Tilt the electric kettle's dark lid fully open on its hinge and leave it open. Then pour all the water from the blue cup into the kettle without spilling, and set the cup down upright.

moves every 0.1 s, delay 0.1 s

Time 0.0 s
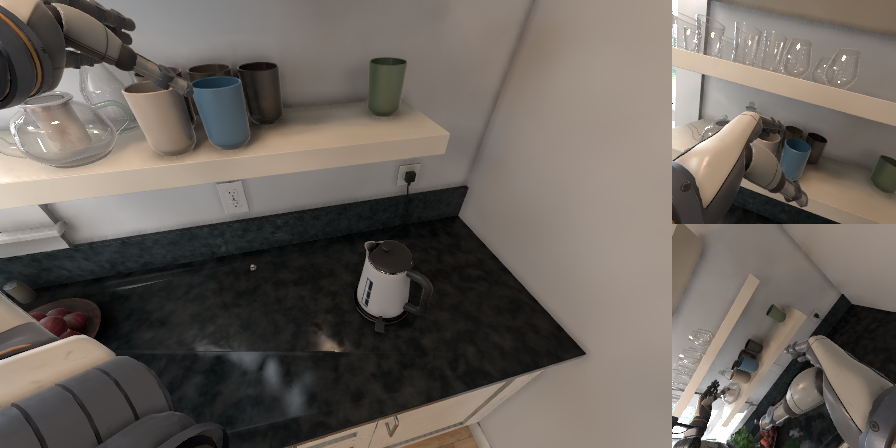C541 R563513280407508536537525590096t515488623i521606624m504606625r487607622l472604602e607569224 L449515339541547578570539440096t515512623i521394624m504394625r487393622l472396602e404556286

hold
Rm500498500
Ri498500500m500481499r500489501l500498501
Ri496500500m500456485r500458494l502476507
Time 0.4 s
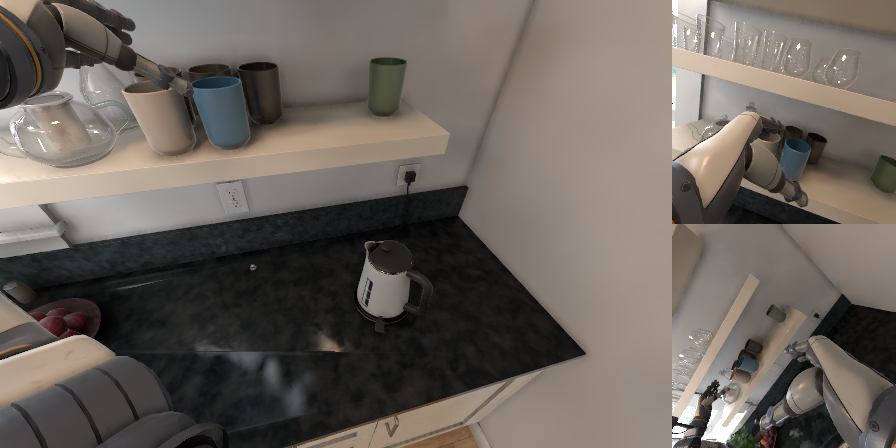C541 R563513280407508536537525590096t515488623i521606624m504600625r487604622l472604603e607569224 L449515339541547578570539440096t515512623i521394624m504394625r487393622l472396602e404556286

Ri495500500m502445462r502437467l506446496
Rm502460457r503450448l507440468
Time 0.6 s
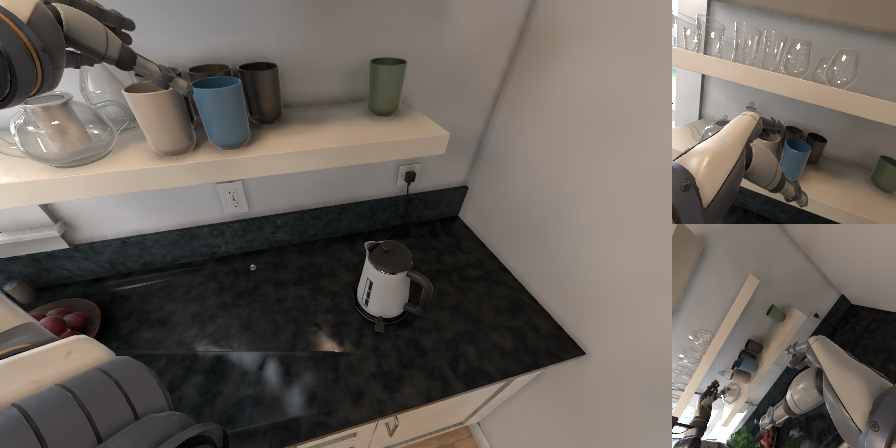C541 R563513280407508536537525590080t515488623i517606624m504560608r488561613l474576609e607569224 L449515339541547578570539440096t515512623i521394624m504394625r487393622l472396602e404556286

Ri498500500m502483470l505462455
Rl501489465
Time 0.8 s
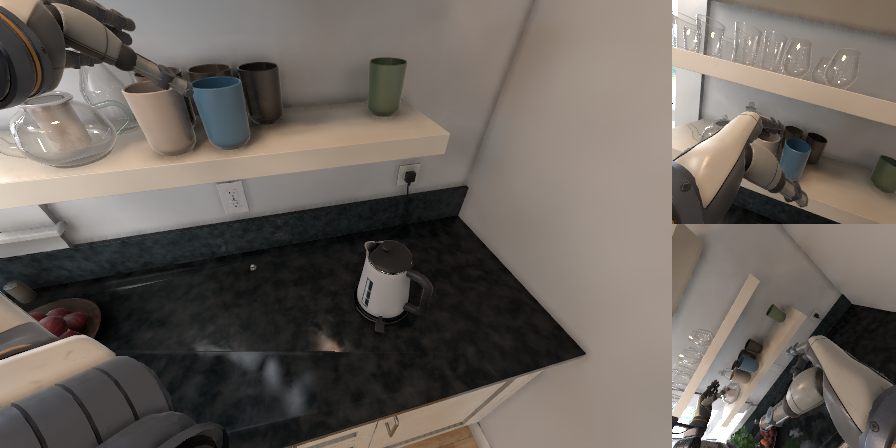C541 R563513280407508536537525590071t515488623i516604624m506544582r490539575l479538576e607569224 L449515339541547578570539440096t515512623i521394624m504394625r487393622l472396602e404556286

Rm500499494l500500486
Rm500500495r500501495l500501494
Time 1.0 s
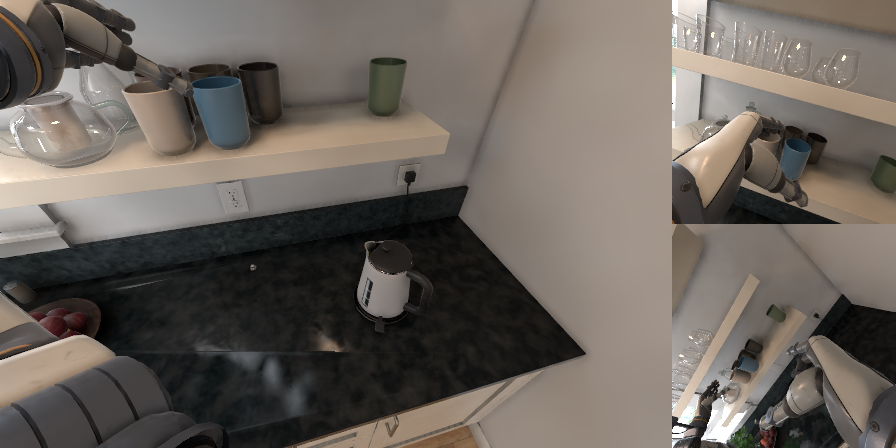C541 R563513280407508536537525590072t515488623i515605624m506543578r490539571l478538563e607569224 L449515339541547578570539440096t515512623i521394624m504394625r487393622l472396602e404556286

R500503500 L500503500
R500510500e500510500 L500510500e500510500
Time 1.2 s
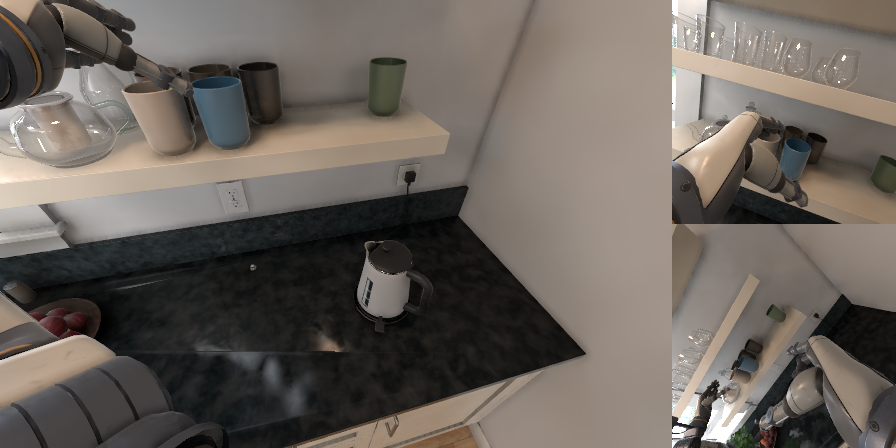C541 R563513280407508536537525590072t515488623i515605624m506544575r490540567l478539560e607569224 L449516339541547578570539440096t515512623i521394624m504394625r487393622l472396602e404557286

R500518500e500518500 L500518500e500518500
R500523500e500522500 L500523500e500523500
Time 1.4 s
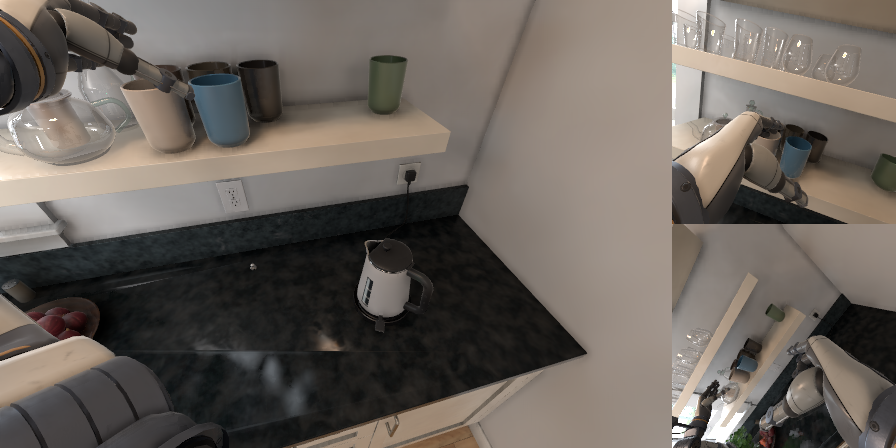C541 R563513280407508536537525590072t515488623i515605624m506544574r490540566l478539560e607569224 L449516339541547578570539440096t515512623i521394624m504394625r487393622l472396602e404557286

R500522500e500522499 L500522500e500522499
R500520500e500520500 L500520500e500520500
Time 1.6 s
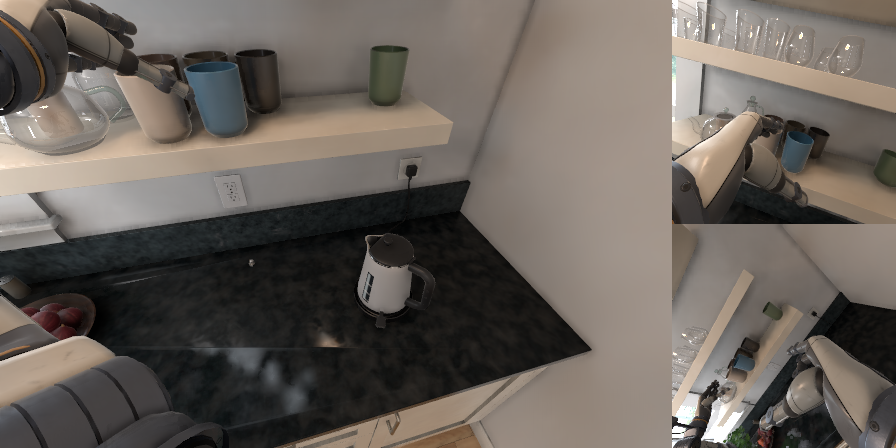C541 R563514280407508536537525589072t515488623i515606624m506544574r490540566l479539560e607570223 L449516339541547578570539440096t515512623i521394624m504394625r487393622l472396602e404557286

R500514500e501514502 L500514500e501515502
hold
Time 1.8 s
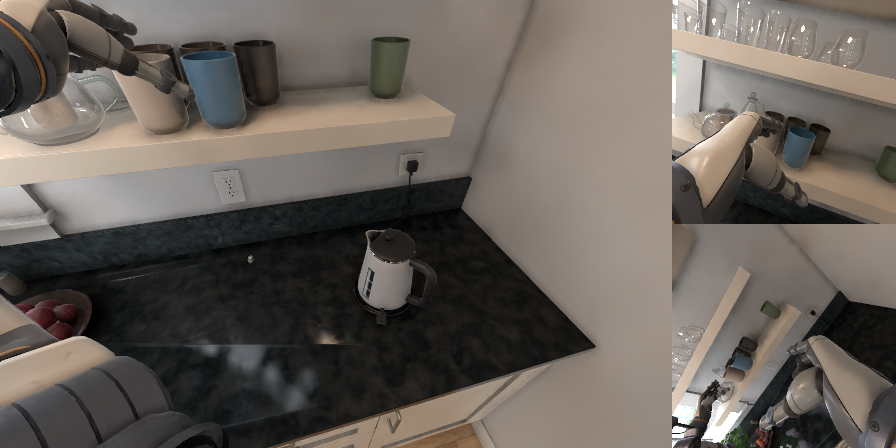C541 R563513280407508536537525590072t515488623i515606624m506544574r490540566l479539560e607569224 L449516339541547578570539440096t515512623i521394624m504394625r487393622l472396602e404556286

hold
hold
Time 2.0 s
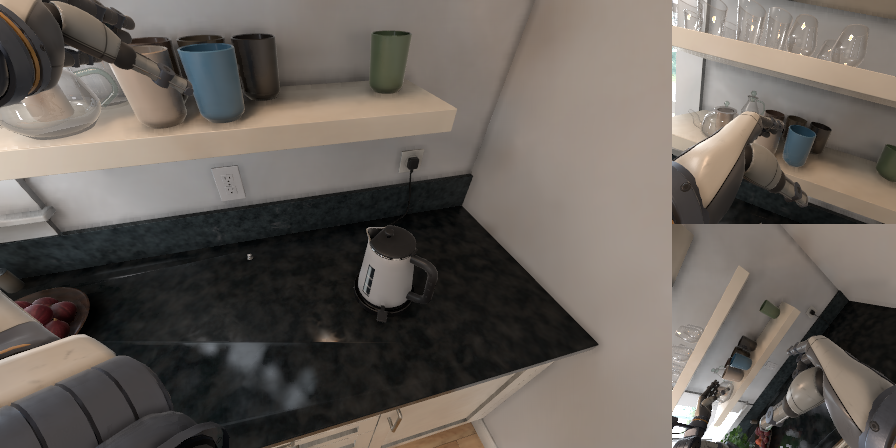C541 R563512280407508536537525590072t515488623i515606624m506544574r490540566l479539560e607568224 L449515339541547578570539440096t515512623i521394624m504394625r487393622l472396602e404556287

hold
L500501500
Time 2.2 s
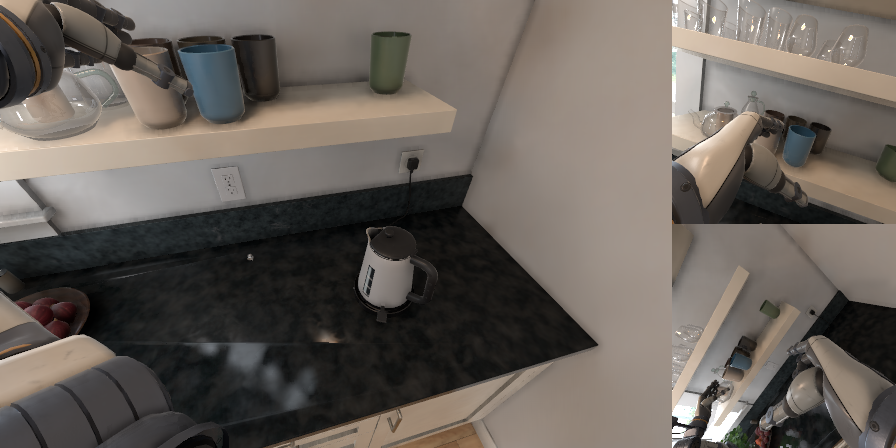C541 R563512280407508536537525590072t515488623i515606624m506544574r490540566l479539560e607569224 L449515339541547578570539440096t515512623i521394624m504394625r487393622l472396602e404556287

R500501501t500506502i500494502
R499503503500501499500t500512501i500489501 L500501502501501500500
R497505506499502498500t500511501i500488501 L500501504503502499500
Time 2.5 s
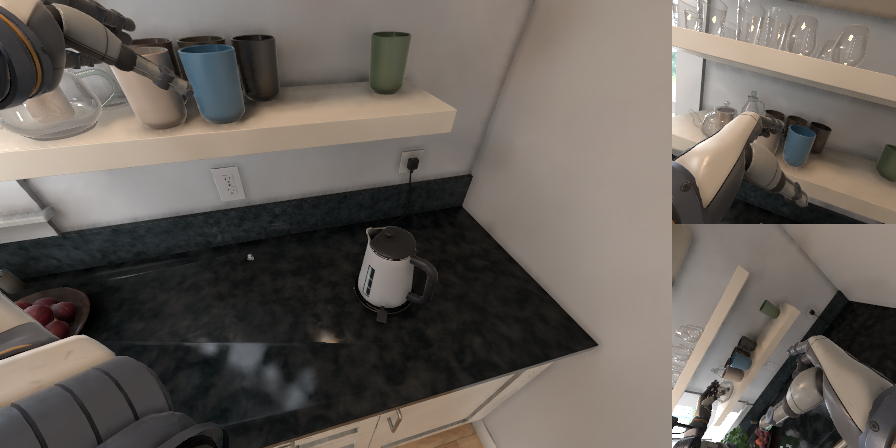C541 R563513281407509536537525589067t515491624i515602625m506544574r490540566l479539560e607569224 L449515339541546578570539440096t515512623i521394624m504394625r487393622l472396602e404557286

R495509512499503498500t500511500i500489500 L500501506506504499500
R493513517498505496500t500510500i500488500 L500501509508506498500
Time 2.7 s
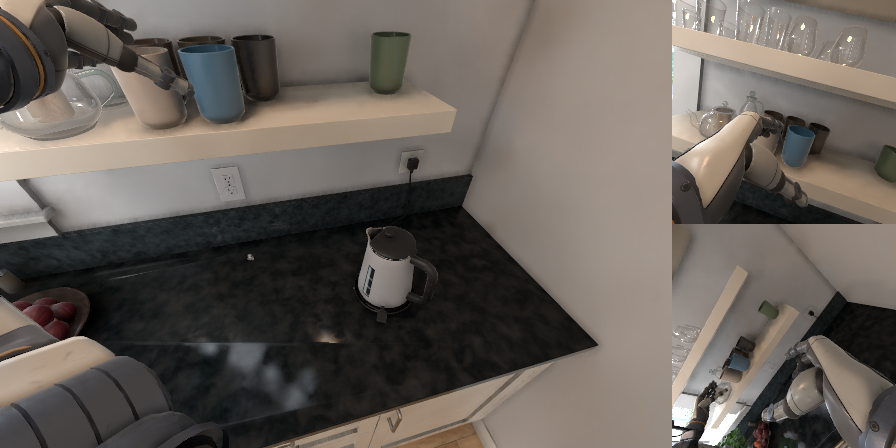C541 R562514282408510538539525589054t515499625i515593625m506544574r490540566l479539560e607569224 L450515340543544579569541440096t515512623i521394624m504394625r487393622l472396602e404560284

R491517524497507495500t500512500i500488500 L500501513511508497500
R489520528497509494500t500511500i500489500 L500501515514508497500
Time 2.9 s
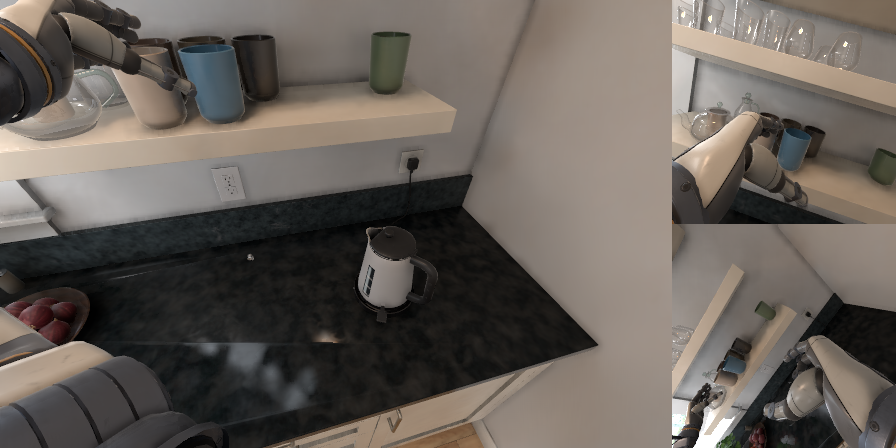C541 R561518287410514542544525586043t515506625i515585626m506544574r490540566l479539560e606569225 L450515343548538579566544439096t515512623i521394624m504394625r487393622l472396602e403566281

R488522531497509493500t500510500i500489500 L500501516515508497500
R487523532497509492500t500510500i500495500 L500500517516509496500
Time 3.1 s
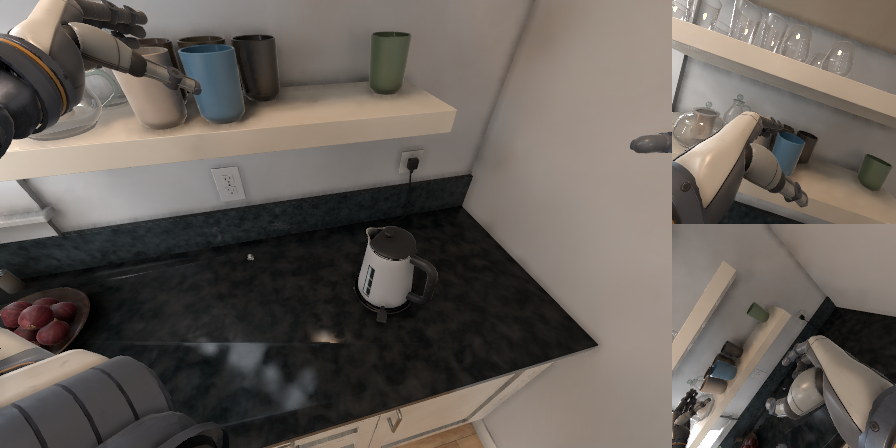C541 R559523294414519547551525582033t515513625i515578626m506544574r490540566l479539560e606569227 L450515346554528580563549440096t515512623i521394624m504394625r487393622l472396602e404572276

R487523532497510493500t500503500 L500500517517508496500
R488523532497510493500t501509499i501488498m500500499r500500499l500501499 L500499517517506495500
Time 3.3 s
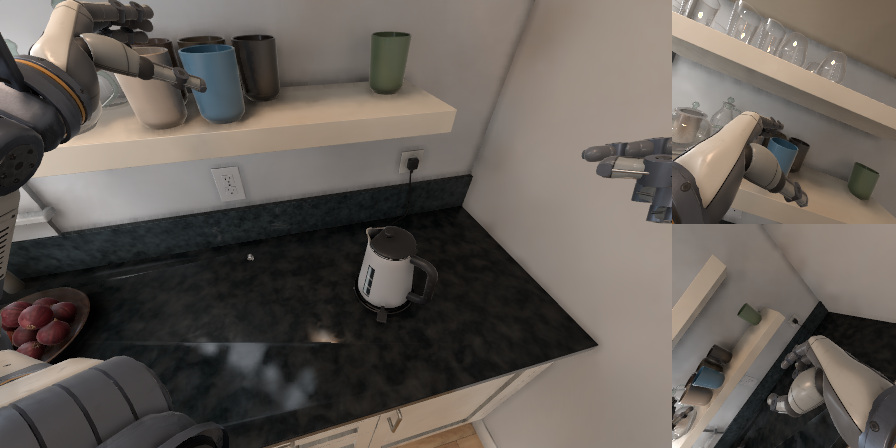C541 R556528301419526552558524578025t515519625i516574626m506543574r490540566l479539560e605568231 L450515350560517578561554442096t515512623i521394624m504394625r487393622l472396602e405578273

R488524532497509492500t500502500i500498500m501500500r500500499l500501500 L500498518517505494500
R488525532497508493500t501513498i501488498m500500499r500500499l501500499 L500498518517503494500
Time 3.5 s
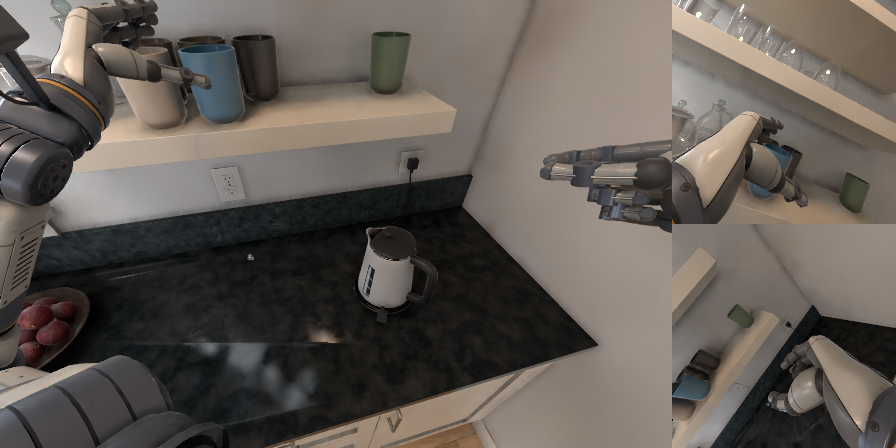C541 R554533309424531557564522573019t516522624i516569625m506543574r490540566l478539559e603568235 L451514354563505577561559447096t515512623i521394624m504394625r487393622l472396602e407582273

R488526532496508493500t499499500i499504501m500500501r500500501l501500500 L501498517517499493500
R489526531497507493500t499497500r500500501e486504523 L502497515516495492500
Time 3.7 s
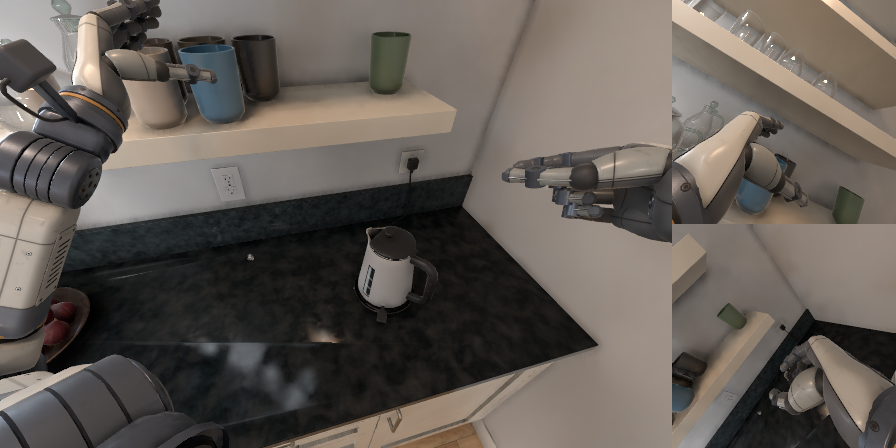C541 R551539316429536560569521569013t516527624i516566624m506543573r490540565l479539559e601568240 L451514358564492576563563454096t515512623i521394624m504394625r487393622l472396602e412587276

R490528531497505493500e486505520 L503496512513492491500
R491529530497504493500e486506517 L504497510509489490500
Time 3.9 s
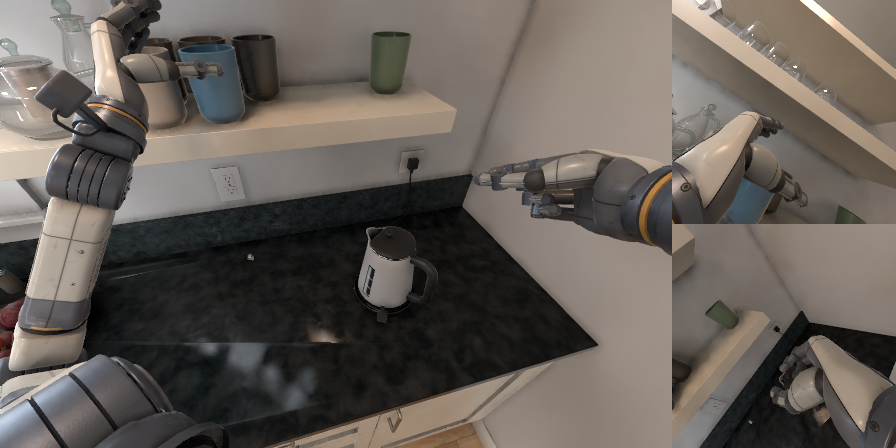C541 R549545323434542563574518565019t515523624i515571626m506543574r490540566l479539559e598569245 L451512361560479577568563464096t515512623i521394624m504394625r487393622l472396602e420594282

R491529529497503493500 L505497507507487489500
R491531529497502493500 L505497505504485489500
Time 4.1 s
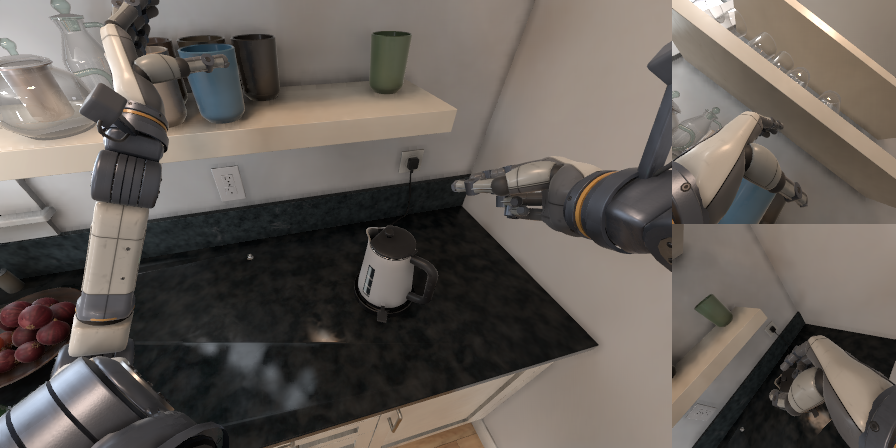C541 R547552330438547563576516563021t515522624i515572626m506543575r490540566l479539559e594570249 L452511363551470580576559474096t515512623i521394624m504394625r487393622l472396602e432600289

R493530528498501493500 L504498503502485490500e550510522
R493531527498500493500 L504498502501485490500
